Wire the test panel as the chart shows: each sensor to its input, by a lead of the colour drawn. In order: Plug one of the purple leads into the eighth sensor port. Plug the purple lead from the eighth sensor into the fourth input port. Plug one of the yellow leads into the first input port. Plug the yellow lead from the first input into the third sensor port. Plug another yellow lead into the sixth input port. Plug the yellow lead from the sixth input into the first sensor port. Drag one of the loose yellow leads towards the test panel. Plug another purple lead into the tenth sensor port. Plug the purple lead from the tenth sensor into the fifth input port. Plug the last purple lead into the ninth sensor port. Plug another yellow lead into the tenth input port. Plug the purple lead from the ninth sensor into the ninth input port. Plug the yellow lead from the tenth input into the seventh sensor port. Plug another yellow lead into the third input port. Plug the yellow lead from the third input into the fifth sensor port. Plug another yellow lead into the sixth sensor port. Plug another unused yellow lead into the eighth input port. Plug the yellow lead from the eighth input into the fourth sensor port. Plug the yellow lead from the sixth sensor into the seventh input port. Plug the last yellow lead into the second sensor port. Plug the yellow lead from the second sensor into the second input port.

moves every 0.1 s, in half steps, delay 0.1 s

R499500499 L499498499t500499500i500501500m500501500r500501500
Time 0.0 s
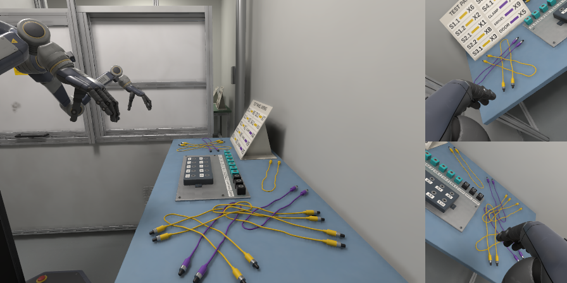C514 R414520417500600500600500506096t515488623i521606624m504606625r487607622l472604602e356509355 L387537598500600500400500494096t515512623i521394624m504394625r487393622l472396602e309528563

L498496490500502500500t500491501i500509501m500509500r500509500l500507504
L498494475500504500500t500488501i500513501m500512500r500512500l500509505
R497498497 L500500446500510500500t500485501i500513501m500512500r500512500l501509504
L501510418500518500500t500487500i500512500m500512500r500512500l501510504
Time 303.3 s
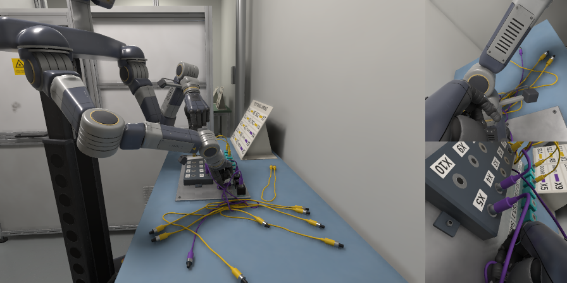C514 R505595453526597497510500599000t518545606i518559607m506544566r490540559l479540554e431525386 L480541454500600500465500594014t515473624i516433625m506457574r490460566l479461560e440552507

R484490475t501504497i501496498m500501498r500501498l500501498
R484498475t500502499i500498500e485496481
R484504475m500501500r499501500
R486506474i500498499m500500501l501499501
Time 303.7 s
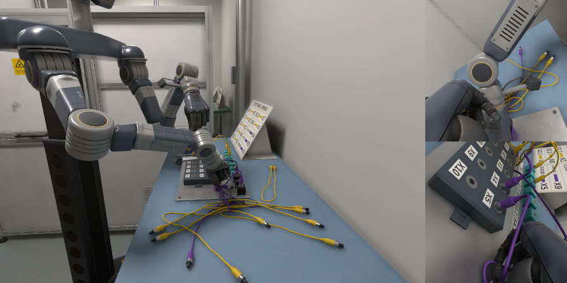C514 R502594447526597497511500599000t518544606i519558607m506544563r490542556l478542551e427524381 L480541454500600500465500594014t515473624i516433625m506457574r490460566l479461560e440552507

R486506477
R491504486t500497499i500501499m500499504r500500502
Rt500489501i500505500m500500506r500499504l501499505
Rt500484502i499507501m500501507r500498508l500499504
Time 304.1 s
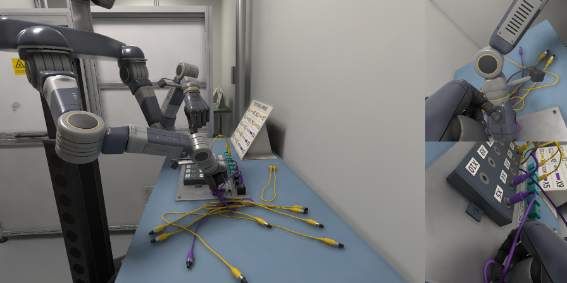C514 R500595443526597497511500599000t518544606i518559607m506544565r490542558l479541552e424525379 L480541454500600500465500594014t515473624i516433625m506457574r490460566l479461560e440552507

Rt500484502i499507501m500500506l500499503
Rt500487502i499505501m500499504l500500502
Rt500490500i499503500r500500502
Rl500500502
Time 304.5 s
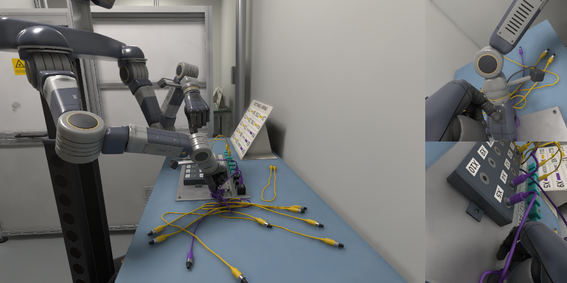C514 R500595443526597497511500599012t517528607i517567608m506544573r490540565l479540557e424525379 L480541454500600500465500594014t515473624i516433625m506457574r490460566l479461560e440552507

R499498499
R499492501t499502499i500498500r500500499
R499480501t500507498i501494498m500500497r500500497l501500499
R497466500t500508498i501493498l501501497
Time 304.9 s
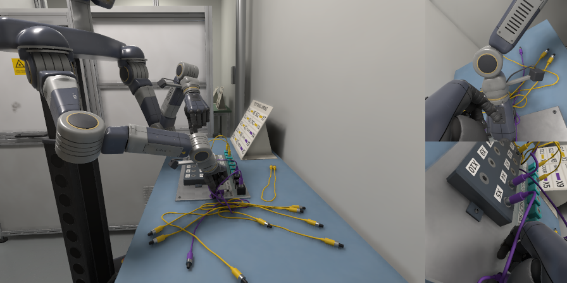C514 R500594443526597497511500599017t517524606i517568607m507543574r490540566l478540558e424525379 L480541454500600500465500594014t515473624i516433625m506457574r490460566l479461560e440552507

R497454500t501506498i501495498m500500497r500500497e503476487
R499452501t500498502i499504502m500500502r500500502l500500502e505472488
R497458503r500500502l500500502e505478491
R497470503r500500502l500500502
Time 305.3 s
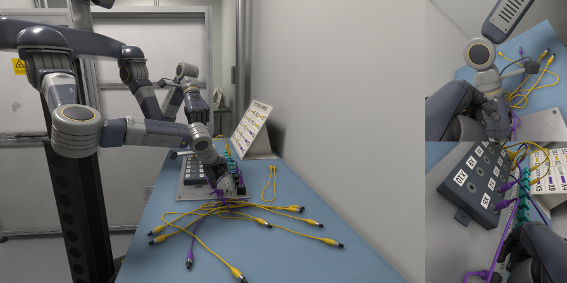C514 R500586443526596497510500599007t518531605i518562606m507543571r490540563l479540557e424520376 L480541454500600500465500594014t515473624i516433625m506457574r490460566l479461560e440552507

R499480501m500500502r500500501l500499501
hold
hold
Rl500500501
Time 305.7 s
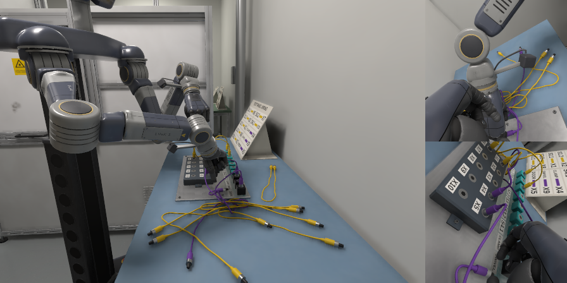C514 R500581443526597497510500599013t517527607i517567608m507543574r490540566l478539559e424518375 L480541454500600500465500594014t515473624i516433625m506457574r490460566l479461560e440552506

hold
R500498503500498500500t500501499i500499499
R510498506500488500500t500504499i500497499m500500499r500500499l501500499
R520500510500476500500t500501500i500499500m499500500r500501500l501500500
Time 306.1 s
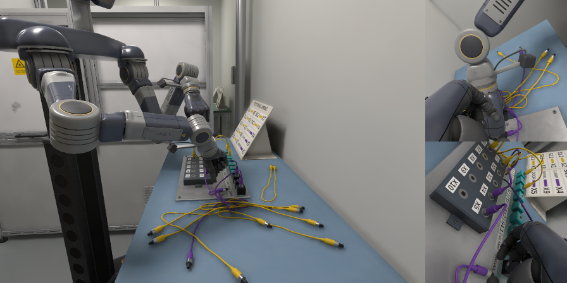C514 R500581443526597497510500600013t517527607i517567608m507543575r490540566l478539560e424518375 L480541454500600500465500594014t515473624i516433625m506457574r490460566l479461560e440552506

R525500511500472500500t500502499i500498499m500500499r500500499l500500499
R522502511500472500500t501505498i501495498m500500497r500500497l500500498
R516510509500478500500t500499500i500500501m500501500r500500501l500500501
R510522506500486500500t500501500i500498500m500501500r500500501l501500500
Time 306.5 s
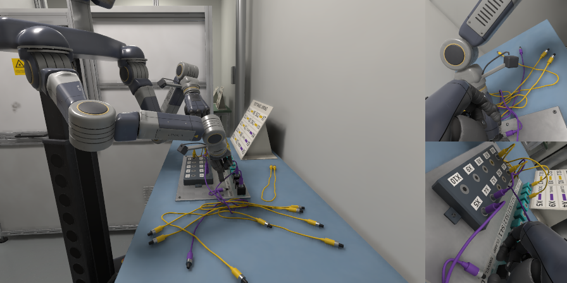C514 R505581445526597503490500600007t518531605i518563606m506543573r490540565l478539558e431519382 L480541454500600500465500594014t515473624i516433625m506457574r490460566l479461560e440552507

R503536503499492499500t500497501i500502501m500500502r500500502l500500501e513510522
R499542501e505514518
R500540500t500498501e501516517
R499534501e498516514
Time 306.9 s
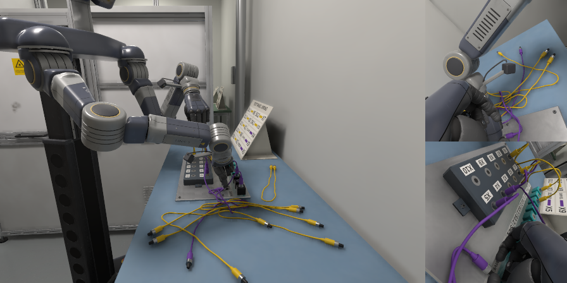C514 R507589446526597504483500599009t518530606i518564607m506543574r490540566l479539559e434521387 L480541454500600500465500594014t515473624i516433625m506457574r490460566l479461560e440552507

R497524500e501512511
R497514500e502506507
R499506501
R499504501
